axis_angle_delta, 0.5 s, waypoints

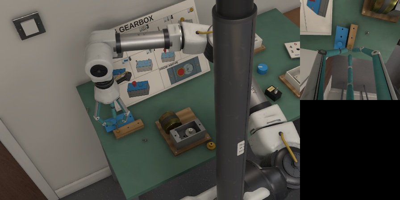R 534 94 95, 1 0 -100, -94 34 -1, 17, tips 0 -15 199, 13 7 199, -13 8 199. Base. Camera -141 218 1055, 57 -22 -79, -44 -89 -7

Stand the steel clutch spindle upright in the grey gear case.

position: 0.1 -0.1 -2.4; rotation: 0.22 0.23 0.95 0.2; gripper: 1.7; thumb: 0.0 0.1 0.0; index: 0.0 0.0 0.0; middle: 0.0 0.0 0.0
base: 0.0 0.0 0.0
